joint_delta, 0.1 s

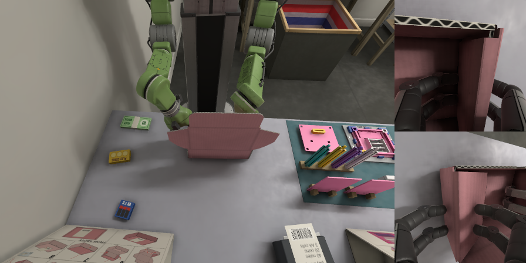R joints 0 -7 31 80 161 124 55, 482 -99 54, 6 40 -91, 4 91 40, 40, tips 18 -27 130, 18 28 130, -18 27 130, -18 -27 130. L joints -18 9 13 76 127 125 60, 494 107 1, 2 17 -98, 5 98 17, 5, tips 17 12 130, 18 -9 128, -18 -10 128, -18 11 130. Torso joints 743. Base. Camera 864 -86 661, -55 1 -84, 3 100 -1

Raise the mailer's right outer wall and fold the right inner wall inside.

R431465471568448367598502t500501500i500502501m500500500r500500500 L492503500477492485517495t501484489i500524484m500524483r500474481 T499 B500500500
